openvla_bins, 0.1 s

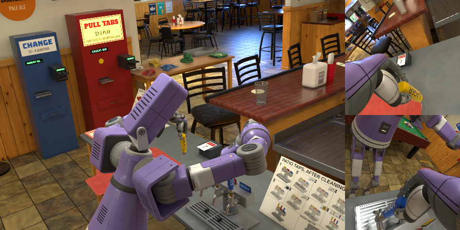R 259 250 1566, 10 93 36, -98 4 18, 22, tips 15 26 124, 24 63 125, 6 63 125, -10 43 55. L 56 112 1895, 8 93 36, -48 35 -80, 22, tips 16 -27 124, 24 -64 125, 6 -64 125, -10 -43 55. Base. Camera 1143, -8 -93 -37

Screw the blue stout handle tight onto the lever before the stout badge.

128 128 128 132 167 144 19 128 128 128 128 128 128 128 128 128 128 128 128 128 128 128 128 128 128 19 128 128 128 128 128 128 128 128 128 128 128 128 128 128 128
